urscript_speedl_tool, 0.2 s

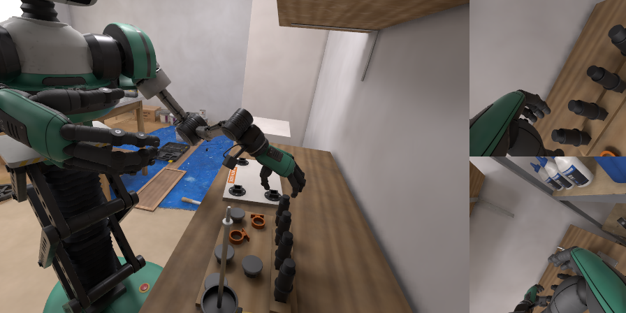R -136 93 303, 72 3 69, 63 39 -67, 96, tips 15 -12 123, 21 106 124, 4 106 125, -13 107 122, -28 104 102. L 157 328 523, 24 92 31, -91 10 41, 61, tips 15 -10 124, 21 -85 126, 4 -86 125, -12 -86 122, -26 -84 111. Base. Camera 503, 4 42 91, 100 -9 0

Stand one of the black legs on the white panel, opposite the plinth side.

speedl(in_tool([0.000, 0.000, 0.000, 0.00, 0.00, 0.00]), a=5) # right
rq_move(0) # right
set_thumb([0.000, 0.000, 0.000]) # right
set_index([0.000, 0.000, 0.000]) # right
set_middle([0.000, 0.000, 0.000]) # right
set_ring([0.000, 0.000, 0.000]) # right
set_little([0.000, 0.000, 0.000]) # right
speedl(in_tool([-0.001, -0.001, 0.028, 0.00, 0.00, 0.00]), a=5) # left
rq_move(108) # left
set_thumb([0.000, 0.005, 0.002]) # left
set_index([0.000, 0.000, 0.000]) # left
set_middle([0.000, 0.013, 0.000]) # left
set_ring([0.000, 0.013, 0.000]) # left
set_little([0.001, 0.006, 0.002]) # left
set_base([0.000, 0.000, 0.00])
